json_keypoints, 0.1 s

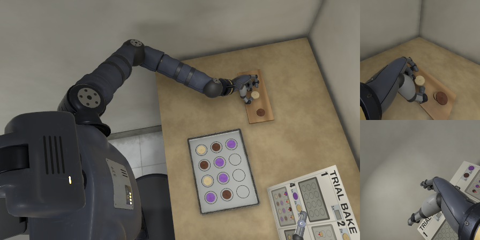R 556 -246 370, 81 56 17, 55 -83 11, 96, tips 15 -12 123, 21 106 124, 4 106 125, -13 107 122, -28 104 102. L 637 280 42, 50 -44 -74, -66 -76 0, 29, tips 15 -16 107, 16 -78 108, 6 -43 74, -10 -40 66, -22 -39 60. Camera 320 -185 1091, -1 40 -92, 95 -27 -12
{"right": {"points": [459.1, -313.4, 349.2, 524.3, -198.0, 363.7, 588.1, -294.1, 376.4], "thumb": [14.9, -12.0, 123.1], "index": [21.1, 105.7, 124.2], "middle": [3.9, 106.3, 125.3], "ring": [-12.5, 106.7, 121.6], "little": [-28.1, 104.4, 102.2]}, "left": {"points": [576.8, 332.9, 131.0, 621.1, 261.8, 41.6, 653.4, 299.0, 41.6], "thumb": [15.5, -16.2, 106.8], "index": [16.4, -77.6, 107.8], "middle": [6.4, -43.2, 73.9], "ring": [-9.7, -40.0, 65.7], "little": [-21.6, -38.9, 59.7]}}

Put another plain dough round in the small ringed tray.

{"right": {"points": [459.1, -313.3, 349.1, 524.4, -198.0, 363.6, 588.2, -294.1, 376.3]}, "left": {"points": [580.0, 333.2, 125.9, 625.6, 263.5, 36.5, 655.5, 298.1, 36.5], "thumb": [16.5, -19.2, 106.8], "index": [16.4, -73.6, 107.8], "middle": [6.4, -43.2, 74.0], "ring": [-9.7, -39.9, 65.7], "little": [-21.3, -39.1, 59.0]}}
